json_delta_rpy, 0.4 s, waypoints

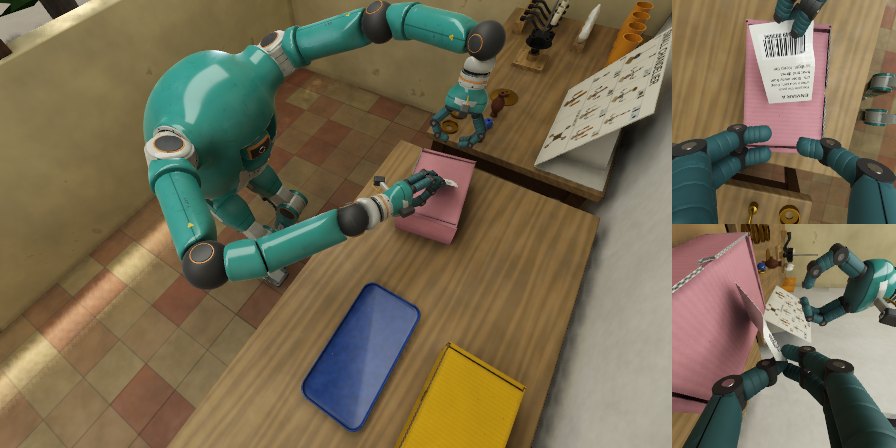R 681 18 160, 51 85 -14, 0 17 99, 0, tips 0 -5 145, 12 5 146, -12 5 145. L 673 149 173, 2 -23 -97, -100 -9 0, 23, tips 0 21 130, 12 -20 131, -12 -20 131. Base. Camera 747 -516 785, -30 44 -84, 87 48 -6

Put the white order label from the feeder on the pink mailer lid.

{"right": {"position": {"x": 4.3, "y": 21.6, "z": 0.9}, "rotation": {"roll": 0.0, "pitch": -0.2, "yaw": 2.5}, "thumb": {"thumb_x": 0.0, "thumb_y": 10.2, "thumb_z": -5.3}, "index": {"index_x": 0.0, "index_y": -6.9, "index_z": -3.1}, "middle": {"middle_x": 0.0, "middle_y": -6.6, "middle_z": -3.2}}, "left": {"position": {"x": -0.1, "y": 0.2, "z": 0.3}, "thumb": {"thumb_x": 0.0, "thumb_y": -0.1, "thumb_z": 0.0}, "index": {"index_x": 0.0, "index_y": -0.3, "index_z": 0.1}, "middle": {"middle_x": 0.0, "middle_y": 0.3, "middle_z": -0.5}}}
